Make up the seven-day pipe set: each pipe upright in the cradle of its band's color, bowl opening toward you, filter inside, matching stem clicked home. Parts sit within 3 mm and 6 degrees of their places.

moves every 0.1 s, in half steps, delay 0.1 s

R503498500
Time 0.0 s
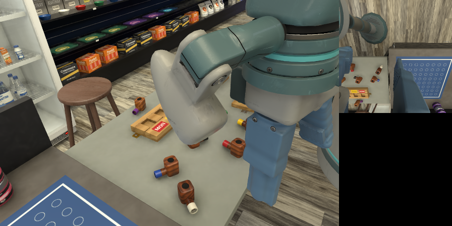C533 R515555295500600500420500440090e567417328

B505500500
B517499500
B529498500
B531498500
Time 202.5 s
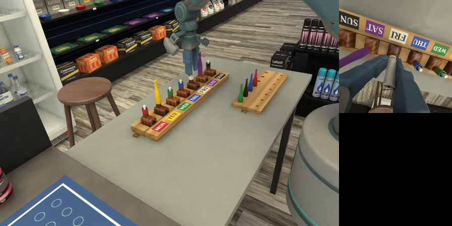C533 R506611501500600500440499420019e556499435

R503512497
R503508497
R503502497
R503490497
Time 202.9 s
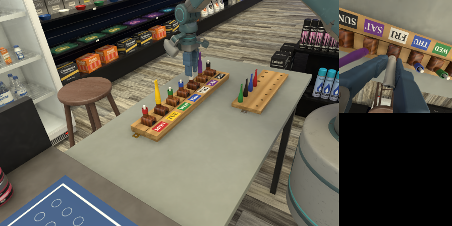C533 R506613501500600500441500420019e555499436

R503486497
R504486498
hold
hold
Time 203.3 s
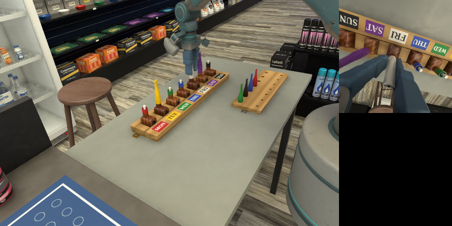C533 R506611501500600500440499420019e556498435

hold
R501502499
R500508497500500500511
hold
R501504496
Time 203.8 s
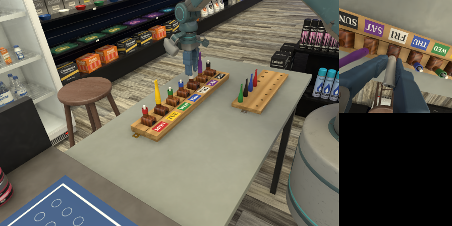C533 R506612500500600499440499420020e556499435

hold
R500498497
hold
hold
hold
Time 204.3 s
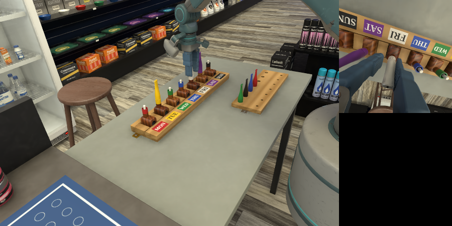C533 R506613500500600499440499420031e556499435

hold
R511492488
R525486479
R552478474
R576474475
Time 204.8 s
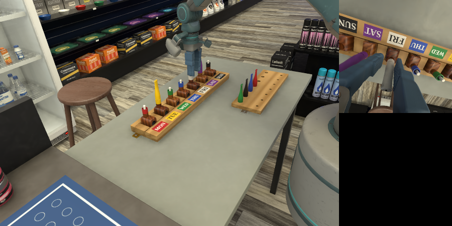C533 R509611498500600500441499420031e557496434

R594472484
R602472497
R605474502
R606476504
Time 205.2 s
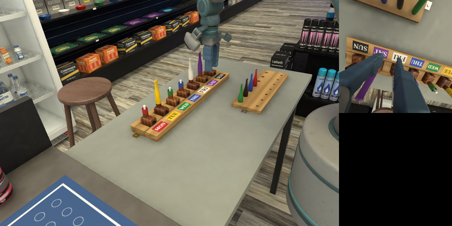C533 R529606495499600500441499420031e568485430

R608474502
R606474504
R605474502
R605480502
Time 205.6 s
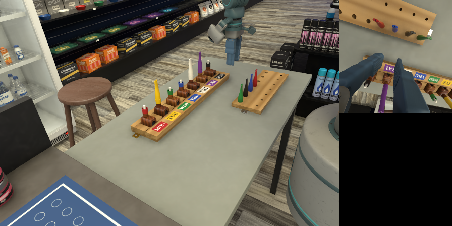C533 R552601496499600500441499420031e580478428

R603500501
R595524501
R568556501
R537578499
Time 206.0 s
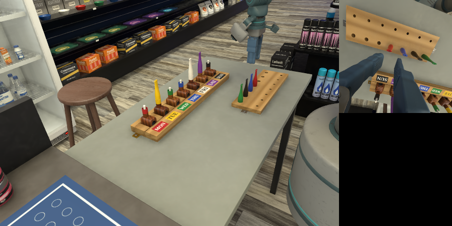C533 R573603497499600499441499420031e590475428

R514578497503500497500
R504562496
R501540496
R500524497500500500500
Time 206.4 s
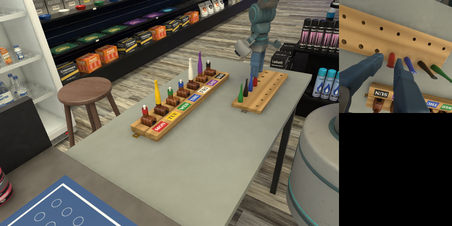C533 R576619497500600500441500420031e591482436

R499508499
hold
hold
R500498497
R500498497
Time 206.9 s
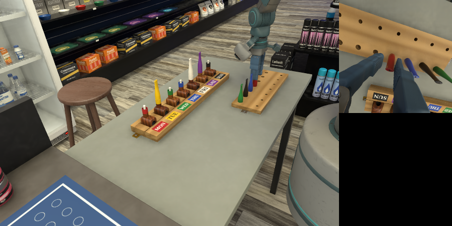C533 R576621497500600500441500420031e590484438

hold
hold
R498498496
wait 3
R500510497
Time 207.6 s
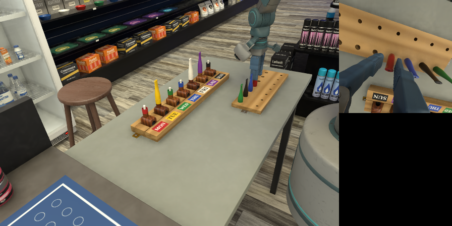C533 R576621497500600500441500420031e590484438

R499524499
R500532500
R500532500
R501524496
